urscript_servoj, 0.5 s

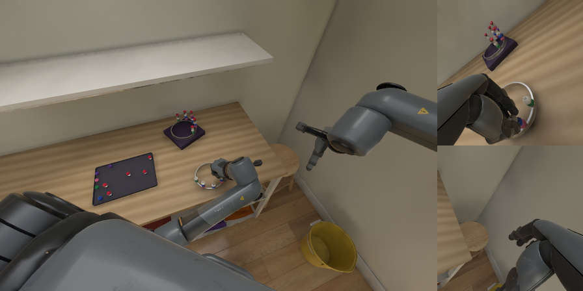R joints 70 70 -65 118 -125 81 -98, 520 -144 1073, 0 0 -100, 96 -28 0, 96, tips 17 -13 122, 29 106 123, 6 107 125, -18 107 121. L joints 1 4 -38 98 -32 -102 91, 452 140 851, -6 1 -100, -51 -86 2, 8, tips 16 -33 124, 24 -57 125, 6 -58 125, -13 -41 60. Torso joints 751. Camera 121 28 1500, 58 23 -78, 36 -93 0
servoj([1.2164, 1.2304, -1.1373, 2.0674, -2.1865, 1.4177, -1.7045]) # right
rq_move(0) # right
set_thumb([0.017, -0.013, 0.122]) # right
set_index([0.029, 0.106, 0.123]) # right
set_middle([0.006, 0.107, 0.125]) # right
set_ring([-0.018, 0.107, 0.121]) # right
servoj([0.0175, 0.0734, -0.6583, 1.7089, -0.5590, -1.7822, 1.5849]) # left
rq_move(233) # left
set_thumb([0.016, -0.033, 0.124]) # left
set_index([0.024, -0.057, 0.125]) # left
set_middle([0.006, -0.058, 0.125]) # left
set_ring([-0.013, -0.041, 0.060]) # left
set_torso([0.751])

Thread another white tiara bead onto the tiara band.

servoj([0.0174, 0.0733, -0.6583, 1.7052, -0.5588, -1.7781, 1.5869]) # left
rq_move(255) # left
set_thumb([0.016, -0.035, 0.124]) # left
set_index([0.024, -0.056, 0.125]) # left
set_middle([0.006, -0.057, 0.125]) # left
